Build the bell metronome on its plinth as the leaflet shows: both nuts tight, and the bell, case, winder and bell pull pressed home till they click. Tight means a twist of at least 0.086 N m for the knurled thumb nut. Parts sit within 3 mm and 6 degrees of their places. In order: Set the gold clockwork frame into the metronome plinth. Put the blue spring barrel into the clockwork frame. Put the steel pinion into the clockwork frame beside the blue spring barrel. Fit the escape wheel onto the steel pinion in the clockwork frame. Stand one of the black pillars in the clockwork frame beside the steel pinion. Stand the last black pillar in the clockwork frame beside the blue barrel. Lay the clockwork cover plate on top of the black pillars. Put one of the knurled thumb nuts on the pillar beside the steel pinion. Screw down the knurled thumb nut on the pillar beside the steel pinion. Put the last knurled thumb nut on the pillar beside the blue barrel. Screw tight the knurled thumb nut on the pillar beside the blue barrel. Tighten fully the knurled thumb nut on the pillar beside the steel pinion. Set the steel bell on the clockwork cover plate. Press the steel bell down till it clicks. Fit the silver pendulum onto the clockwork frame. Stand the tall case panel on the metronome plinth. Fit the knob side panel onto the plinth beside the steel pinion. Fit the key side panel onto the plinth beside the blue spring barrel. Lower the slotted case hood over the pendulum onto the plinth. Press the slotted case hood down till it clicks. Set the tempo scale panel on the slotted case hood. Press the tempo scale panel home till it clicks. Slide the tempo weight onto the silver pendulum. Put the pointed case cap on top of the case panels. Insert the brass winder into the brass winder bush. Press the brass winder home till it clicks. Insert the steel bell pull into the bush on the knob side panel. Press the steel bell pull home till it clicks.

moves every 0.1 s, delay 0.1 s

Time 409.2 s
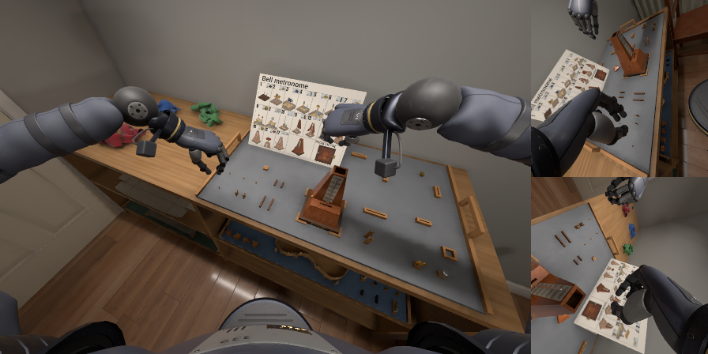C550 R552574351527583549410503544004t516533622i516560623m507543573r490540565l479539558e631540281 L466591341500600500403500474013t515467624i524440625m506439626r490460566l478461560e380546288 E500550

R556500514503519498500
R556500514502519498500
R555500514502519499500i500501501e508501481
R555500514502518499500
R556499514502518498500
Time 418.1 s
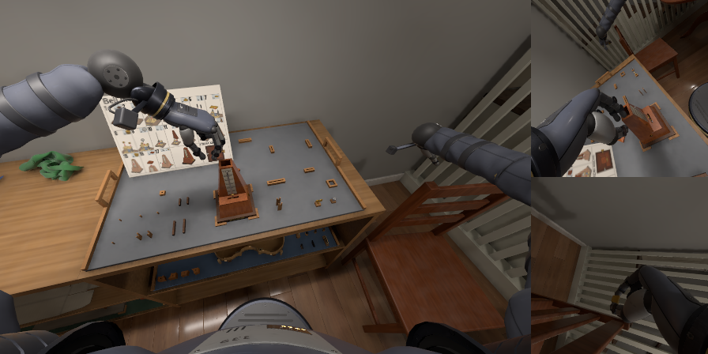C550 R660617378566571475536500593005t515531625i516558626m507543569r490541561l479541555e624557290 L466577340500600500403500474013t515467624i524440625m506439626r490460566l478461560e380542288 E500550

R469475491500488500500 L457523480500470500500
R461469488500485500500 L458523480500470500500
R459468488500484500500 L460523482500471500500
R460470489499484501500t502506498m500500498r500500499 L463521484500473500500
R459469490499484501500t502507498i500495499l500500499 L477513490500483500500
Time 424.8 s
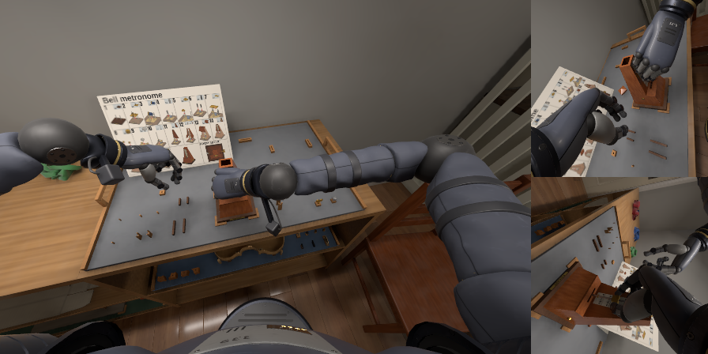C550 R476606334484572568402499478005t516532624i516559626m506544567r490542560l479540554e586562317 L440591329500600500440500420013t515467624i524440625m506439626r490460566l478461560e366547256 E500550

R501515500
R500508500
hold
hold
hold
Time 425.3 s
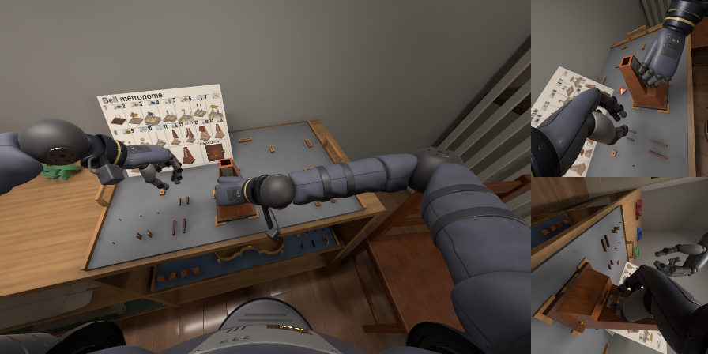C550 R476611334484572568402499478005t516532624i516559626m506544567r490542560l479540554e586565316 L440591329500600500440500420013t515467624i524440625m506439626r490460566l478461560e366547256 E500550

Rt500502499i500498499
Rt500501500i500500501
Rt500499500i500502500
Rt500497500i500503500
Rt500496500i500503499
Rt500494500i499507499m500500502r500500501l500500501
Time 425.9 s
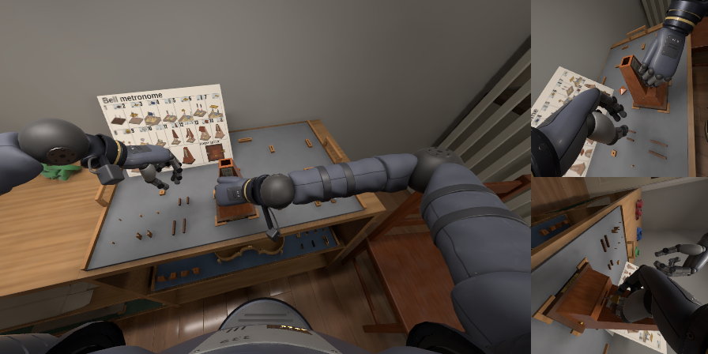C550 R476611334484572568402499478008t516530624i516561626m506544568r490542560l479540554e586565316 L440591329500600500440500420013t515467624i524440625m506439626r490460566l478461560e366547256 E500550

Rt500497500i499505499m500499503r500499503l500499502
Rt499500500m500500505r500499504l500499504
Rm500499503r500498503
Rt500501500m500500502r500500502
R502495495m500500502r500500502l500500502e501492501 L504498505500503500500t500508500i500491500m500492499
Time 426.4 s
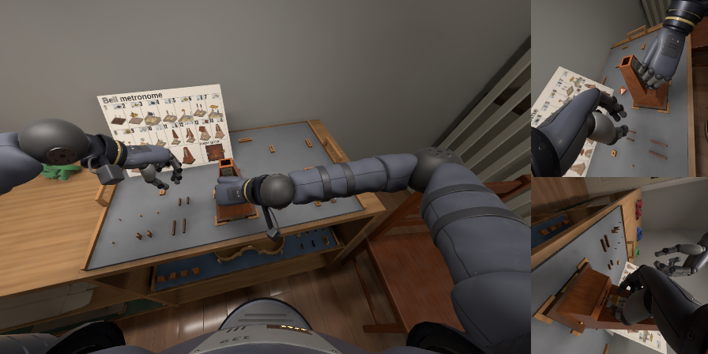C550 R476611334484572568402499478013t515527624i515567625m506543572r490540564l478539558e586565316 L440591329500600500440500420013t515467624i524440625m506439626r490460566l478461560e366547256 E500550

R503487488e502490501 L509493514501508501500t500517500i500482500m500483499
R509478483497501499500i500499500 L516488526502515502500t500520500i500479501m500480500
R517472480492502499500 L523484538503521503500
R526467483488504498500 L528485545504525503500e523492553
R533466488483506496500 L530490546505526502500
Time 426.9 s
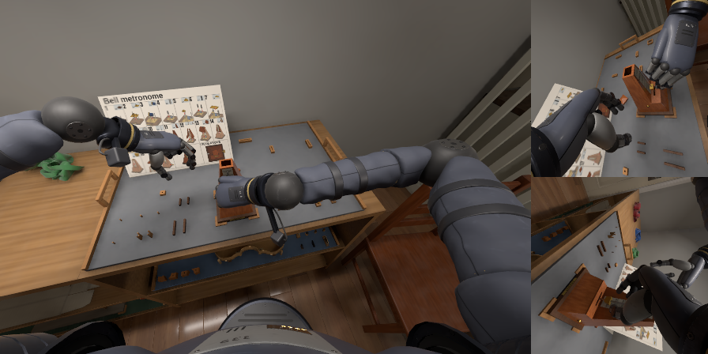C550 R480603328485575565402499479013t515527624i515567625m506543574r490540566l478539560e589559316 L446587340498600503425500434051t515486624i524420626m506420625r490460566l478461560e370546270 E500550

R538472500480506496500 L528497544505526502500
R540481518479507497500 L526507541505526502500
R537489535479507498500 L523518538506526501500
R531494548479507498500 L519531532506526500500
R523498556479507499500 L514541526506526499500
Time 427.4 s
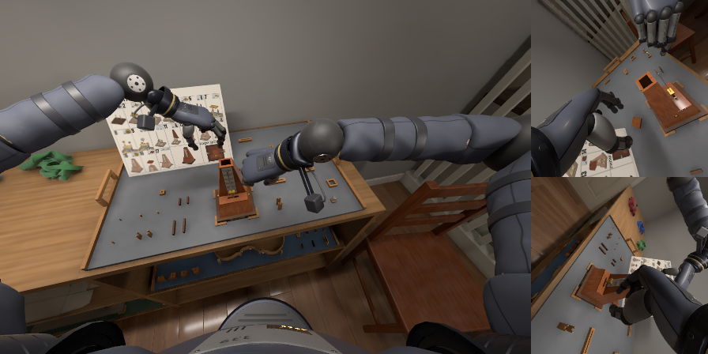C550 R501591334497594533400500492013t515527624i515566625m506543574r490540566l478539560e605542309 L461589365499599513402501481056t515488624i524418626m506418626r490460566l478461560e388549298 E500550

R516499559479507500500 L511548522506526499500e527526522
R511500553481506500500 L510551520506526499500e530526521
R508500541486504500500 L510553519506526499500e535527521
R506500526491503500500 L509550516505523499500
R503499511 L508543513504518499500
